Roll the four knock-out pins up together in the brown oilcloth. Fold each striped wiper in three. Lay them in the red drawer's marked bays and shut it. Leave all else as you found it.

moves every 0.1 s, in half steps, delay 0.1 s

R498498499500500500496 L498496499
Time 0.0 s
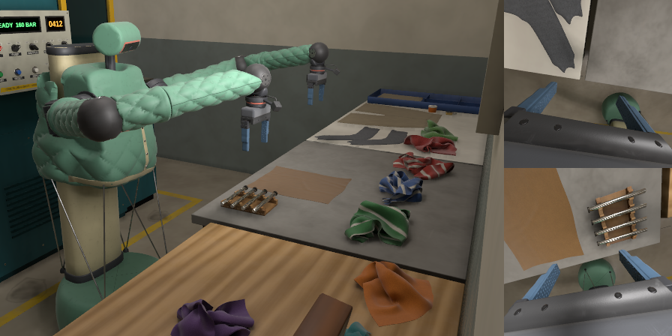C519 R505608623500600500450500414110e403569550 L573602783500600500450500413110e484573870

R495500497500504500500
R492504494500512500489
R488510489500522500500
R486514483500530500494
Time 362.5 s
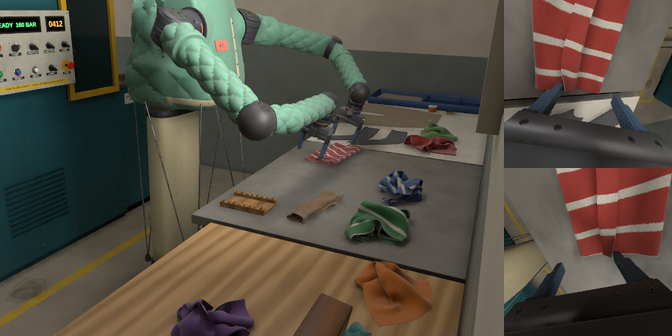C519 R560640712478596515580527446090e503580600 L602637763477596516421472554090e598547873

hold
hold
R499498504 L495500497499500498500
R503500510499500498500 L490502495
R504500513 L489504493499500496500
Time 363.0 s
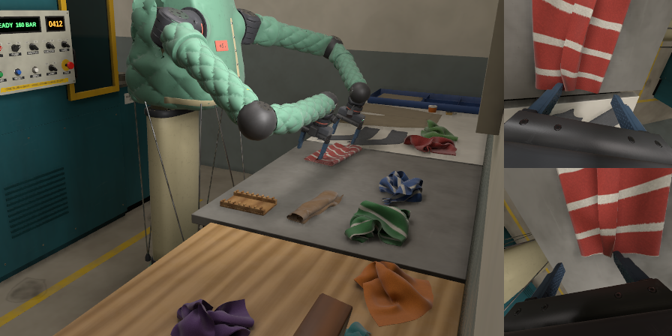C519 R560640713477596515579527446090e503580600 L602637762477596516421472554090e598547873

R504500511497500497500 L491506492
R504500511 L491506492499500496500
R504500511499500496500 L489504493
L492500494498500499500
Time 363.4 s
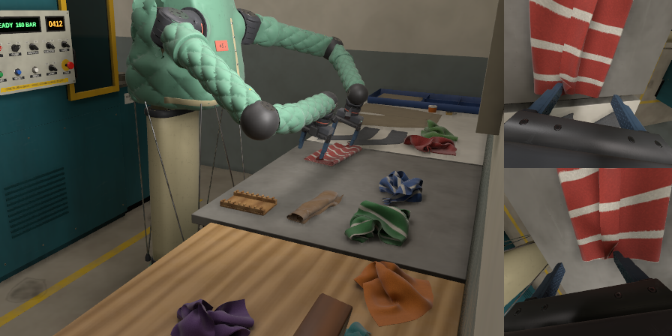C519 R562640716479597514580525445090e506581602 L600639761479597515420475555090e599548872

L495498497
hold
hold
hold
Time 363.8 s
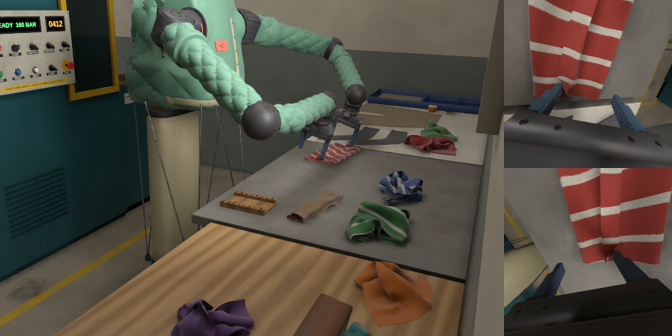C519 R562641716480597514580524445090e506581602 L600640760479597514420475555090e598548873

R501500498501500504487 L501500498502500501487
R505502494504500505474 L505502494504500505474
R508504493504500507500 L506502494504500507500
R510504491504500507485 L506502494506500506463
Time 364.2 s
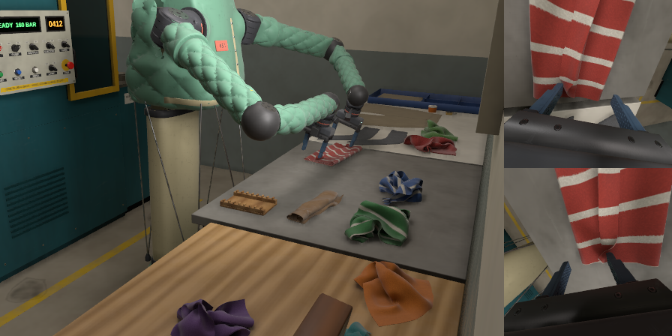C519 R563641715477596515579528446064e506581603 L601640760476596516421472554067e600549870

R508502493504500507500 L505502494506500506500
R508502491506500505487 L506502494504500505487
R506502492504500505500 L505502494504500505500
R508504491503500503487 L503502495503500503487
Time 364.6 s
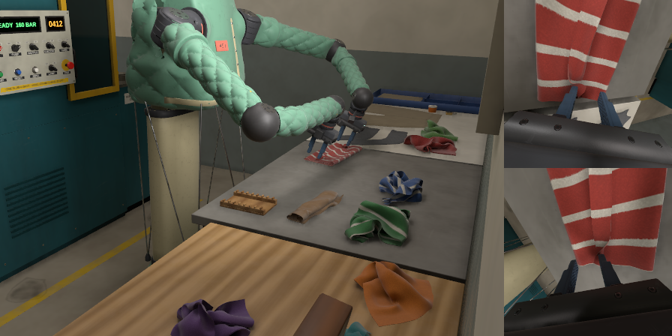C519 R566642714472594518578533447039e505582603 L603641759472594519422466553039e601551867

R506504494 L505504494
R506504494500500500487 L505504496500500500487
R506504494 L503502495
R506504494 L501502496
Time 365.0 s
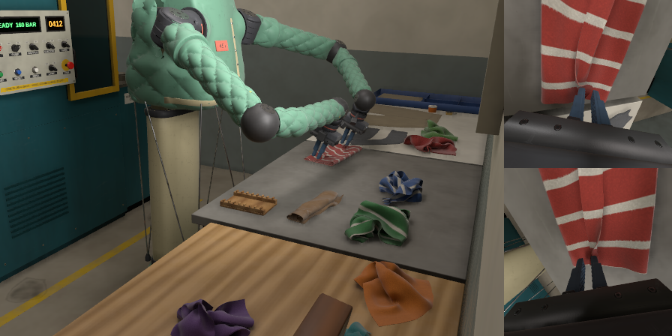C519 R567644713471594519578534447013e505582603 L604643758471594520423465553013e602551866

hold
R499498498 L499500498
hold
hold
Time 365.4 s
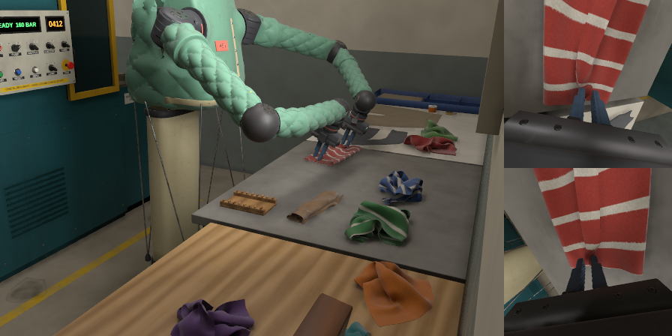C519 R568644712472594519578534447013e505582603 L604643757471594520423465553013e602552865

L498496501
hold
R492498500 L493496504
R487498504 L488496508
R481498506 L485496511
R481498506 L483496512
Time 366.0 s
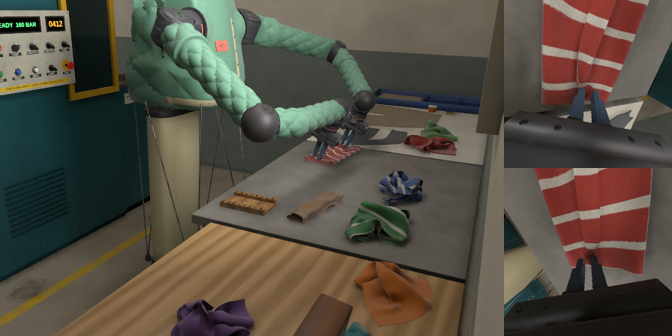C519 R567644712472594519578534447013e505583603 L603643758472594520423465553013e602552866

R481498506 L483496512
R481496506 L485494513
R481494506499500498500 L487494512499500498500
R481494506499500496500 L487494512499500496500
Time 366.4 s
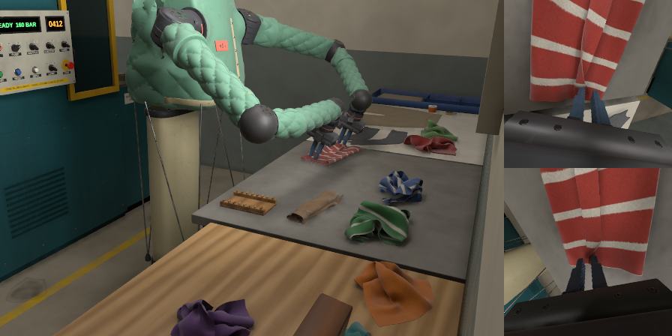C519 R564644714472594519578534447013e504583602 L601643761472594520423465553013e600551869

R481494506497500497500 L486492510499500496500
R483494505497500497504 L487492512497500497504
R485486505496500493500 L488484510494500494500
R487476504492500488507 L488476508492500488509
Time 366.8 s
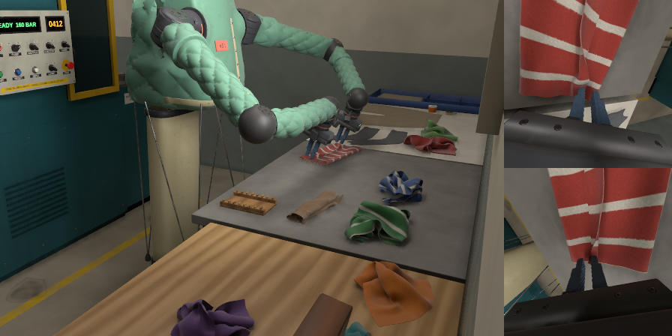C519 R560643715474595517578531446017e503583602 L598642764474595518422469554014e597549874

R489468505488500483500 L487468506491500484500
R489464505488500481505e518472499 L487466506488500481504
R489464505488500483500 L489466505488500481500
R490466503488500483500 L489466505488500483500
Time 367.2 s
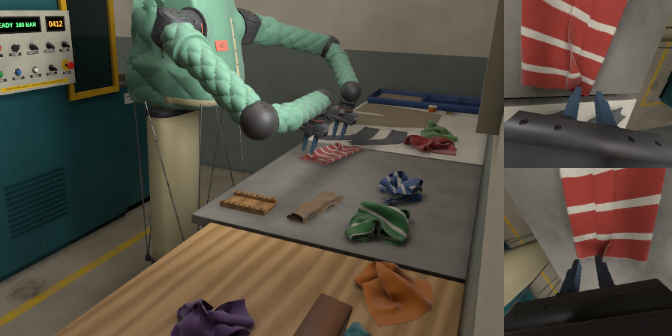C519 R558637716486599509581517444026e506578601 L596636765486598510419483556026e593545881

R494476502492500488500 L492476502492500488500
L496488499
hold
hold
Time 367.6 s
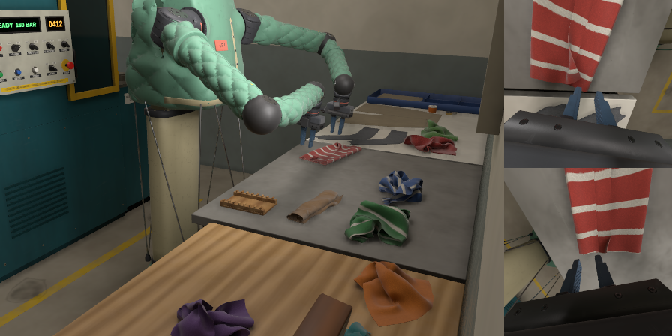C519 R557634717493600505582509444026e507576601 L595632766493600506418491556026e591544883

hold
hold
R496496501 L496496501
R494496502 L496496501
